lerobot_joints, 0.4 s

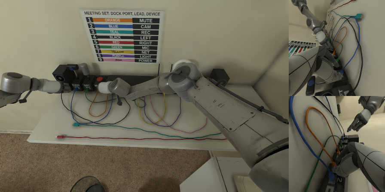R joints 83 5 -115 55 -4 -15 63, 731 236 43, 70 2 -71, 2 100 5, 2, tips 17 38 134, 18 64 136, 7 49 68, -11 47 60. L joints 39 72 -61 64 -29 48 34, 686 478 82, 64 -3 -77, 5 100 0, 11, tips 15 -31 134, 16 -70 136, 7 -47 80, -11 -43 71. Torso joints 883. Base. Head 0 47. Camera 132 4 631, 68 0 -73, 0 -100 0
{"right_j1.pos": 82.6, "right_j2.pos": 4.7, "right_j3.pos": -114.8, "right_j4.pos": 55.2, "right_j5.pos": -4.0, "right_j6.pos": -14.6, "right_j7.pos": 63.2, "right_grip.pos": 1, "right_thumb_x.pos": 16.5, "right_thumb_y.pos": 38.3, "right_thumb_z.pos": 134.0, "right_index_x.pos": 17.7, "right_index_y.pos": 63.5, "right_index_z.pos": 136.0, "right_middle_x.pos": 7.3, "right_middle_y.pos": 48.5, "right_middle_z.pos": 67.8, "right_ring_x.pos": -10.8, "right_ring_y.pos": 46.7, "right_ring_z.pos": 60.3, "left_j1.pos": 39.0, "left_j2.pos": 71.9, "left_j3.pos": -60.8, "left_j4.pos": 63.5, "left_j5.pos": -28.9, "left_j6.pos": 47.5, "left_j7.pos": 34.2, "left_grip.pos": 10, "left_thumb_x.pos": 15.4, "left_thumb_y.pos": -31.4, "left_thumb_z.pos": 134.3, "left_index_x.pos": 16.5, "left_index_y.pos": -69.6, "left_index_z.pos": 135.7, "left_middle_x.pos": 7.1, "left_middle_y.pos": -46.9, "left_middle_z.pos": 79.7, "left_ring_x.pos": -10.7, "left_ring_y.pos": -43.4, "left_ring_z.pos": 70.9, "t1.pos": 882.8, "forward.pos": 0.0, "left.pos": 0.0, "turn_left.pos": 0.0, "pan.pos": -0.1, "tilt.pos": 46.9}

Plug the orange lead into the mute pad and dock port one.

{"right_j1.pos": 82.8, "right_j2.pos": 4.8, "right_j3.pos": -114.9, "right_j4.pos": 55.9, "right_j5.pos": -3.9, "right_j6.pos": -15.6, "right_j7.pos": 63.2, "right_grip.pos": 2, "right_thumb_x.pos": 16.6, "right_thumb_y.pos": 37.5, "right_thumb_z.pos": 133.9, "right_index_x.pos": 18.2, "right_index_y.pos": 63.7, "right_index_z.pos": 136.4, "right_middle_x.pos": 7.3, "right_middle_y.pos": 48.5, "right_middle_z.pos": 67.9, "right_ring_x.pos": -10.8, "right_ring_y.pos": 46.6, "right_ring_z.pos": 60.4, "left_j1.pos": 36.8, "left_j2.pos": 74.4, "left_j3.pos": -60.1, "left_j4.pos": 70.0, "left_j5.pos": -29.3, "left_j6.pos": 40.6, "left_j7.pos": 38.1, "left_grip.pos": 12, "left_thumb_x.pos": 15.4, "left_thumb_y.pos": -30.9, "left_thumb_z.pos": 134.1, "left_index_x.pos": 16.3, "left_index_y.pos": -69.7, "left_index_z.pos": 135.6, "left_middle_x.pos": 6.2, "left_middle_y.pos": -46.8, "left_middle_z.pos": 79.4, "left_ring_x.pos": -10.7, "left_ring_y.pos": -43.7, "left_ring_z.pos": 70.2, "t1.pos": 882.7, "forward.pos": 0.2, "left.pos": 0.0, "turn_left.pos": 0.0, "pan.pos": -0.1, "tilt.pos": 46.9}
